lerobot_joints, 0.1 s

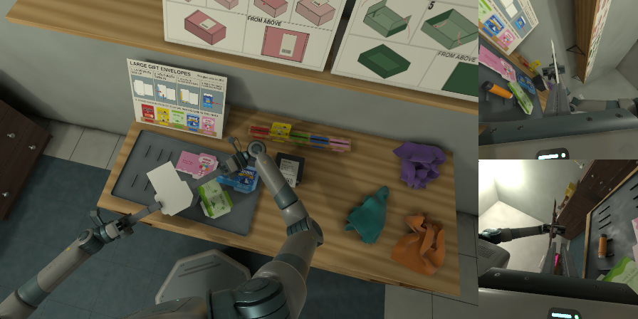R joints 15 32 -17 91 -61 88 -13, 469 -139 189, -22 97 -11, 35 -2 -94, 12. L joints 15 44 -57 112 -22 26 128, 428 1 196, 22 -97 11, -34 3 94, 0. Torso joints 820. Base. Camera 179 -219 1131, 34 -10 -93, -26 -96 1
{"right_j1.pos": 14.9, "right_j2.pos": 32.4, "right_j3.pos": -17.5, "right_j4.pos": 91.4, "right_j5.pos": -61.3, "right_j6.pos": 88.2, "right_j7.pos": -13.0, "right_grip.pos": 9, "left_j1.pos": 14.6, "left_j2.pos": 43.5, "left_j3.pos": -57.3, "left_j4.pos": 111.8, "left_j5.pos": -21.9, "left_j6.pos": 25.6, "left_j7.pos": 127.7, "left_grip.pos": 0, "t1.pos": 819.7, "forward.pos": 0.0, "left.pos": 0.0, "turn_left.pos": 0.0}

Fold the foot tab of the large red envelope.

{"right_j1.pos": 13.9, "right_j2.pos": 32.3, "right_j3.pos": -17.4, "right_j4.pos": 94.1, "right_j5.pos": -61.9, "right_j6.pos": 86.0, "right_j7.pos": -11.4, "right_grip.pos": 9, "left_j1.pos": 14.6, "left_j2.pos": 43.5, "left_j3.pos": -57.3, "left_j4.pos": 111.8, "left_j5.pos": -21.9, "left_j6.pos": 25.6, "left_j7.pos": 127.7, "left_grip.pos": 0, "t1.pos": 819.7, "forward.pos": 0.0, "left.pos": 0.0, "turn_left.pos": 0.0}
